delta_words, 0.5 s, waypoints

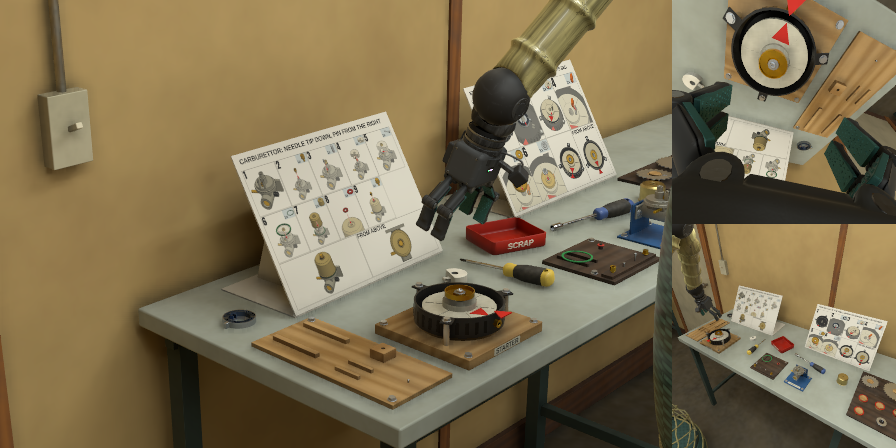R 180 609 1697, -29 94 16, -62 -6 -78, 112. Camera 809, 0 34 94, 100 1 0

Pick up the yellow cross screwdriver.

R right 44 down 15 away 48 tipaway 1 tipright 1 close 14
